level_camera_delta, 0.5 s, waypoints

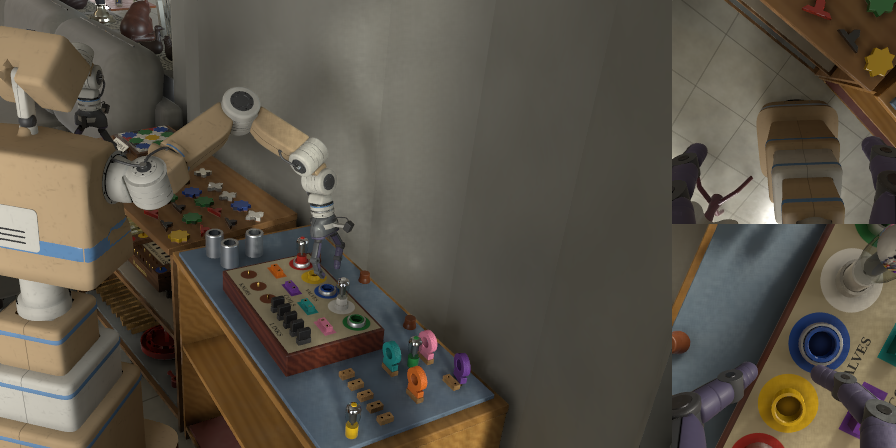R 42 965 1624, 17 98 -13, -60 -1 -80, 45, tips 0 -31 146, 0 31 147. L -627 824 1920, 0 100 0, 97 0 -23, 126, tips 0 75 146, 0 -74 147. Base. Camera 1079, 3 46 89, 100 -6 0

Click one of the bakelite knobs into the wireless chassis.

R593546608491463482499t500500500i500499500 L500500500500500500500 B500500500
